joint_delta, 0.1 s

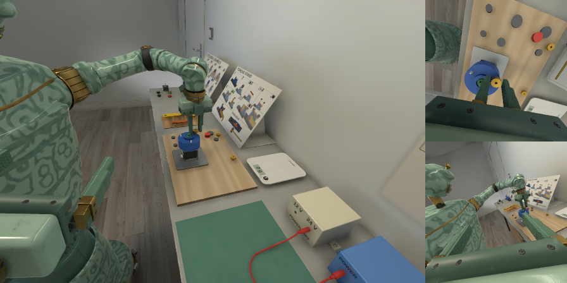R joints 60 60 -24 118 -52 77 -65, 394 -153 1156, -20 98 -8, 97 18 -13, 110. L joints 120 59 -103 107 -116 109 128, 496 309 957, 0 0 -100, 89 46 0, 26. Torso joints 235. Camera 599 -321 1322, -5 83 -55, 100 9 5

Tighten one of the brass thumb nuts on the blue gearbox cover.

R504500501501501500504500 L494501514499492514759500 T498
